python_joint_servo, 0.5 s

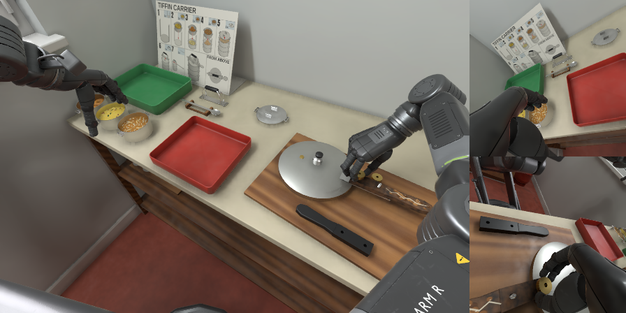R joints 104 46 -98 42 129 -107 -116, 539 -403 873, 0 0 -100, -43 90 0, 22, tips 15 27 124, 24 63 125, 7 65 125, -10 42 58, -22 41 53. L joints 117 52 -73 118 80 -97 64, 466 192 1051, 0 0 -100, -100 0 0, 96, tips 15 12 123, 21 -106 124, 4 -106 125, -13 -107 122, -28 -104 102. Torso joints 187. Base. Camera 118 -206 1368, 64 20 -75, 22 -97 -7
right.servo_j([1.807, 0.809, -1.718, 0.732, 2.250, -1.860, -2.024])
right.gripper.move(0.022)
right.move_thumb(0.015, 0.027, 0.124)
right.move_index(0.024, 0.063, 0.125)
right.move_middle(0.007, 0.065, 0.125)
right.move_ring(-0.010, 0.042, 0.058)
right.move_little(-0.022, 0.041, 0.053)
left.servo_j([2.038, 0.905, -1.271, 2.061, 1.403, -1.696, 1.115])
left.gripper.move(0.096)
left.move_thumb(0.015, 0.012, 0.123)
left.move_index(0.021, -0.106, 0.124)
left.move_middle(0.004, -0.106, 0.125)
left.move_ring(-0.013, -0.107, 0.122)
left.move_little(-0.028, -0.104, 0.102)
torso.move(0.187)
base.move(0.000, 0.000, 0.000)

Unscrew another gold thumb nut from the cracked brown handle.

right.servo_j([1.905, 1.117, -1.766, 1.201, 2.258, -1.332, -1.259])
right.gripper.move(0.035)
right.move_thumb(0.015, 0.021, 0.124)
right.move_index(0.024, 0.071, 0.126)
right.move_middle(0.007, 0.071, 0.125)
right.move_ring(-0.010, 0.042, 0.062)
right.move_little(-0.022, 0.041, 0.055)
left.servo_j([2.050, 0.903, -1.263, 2.057, 1.411, -1.705, 1.113])
torso.move(0.183)
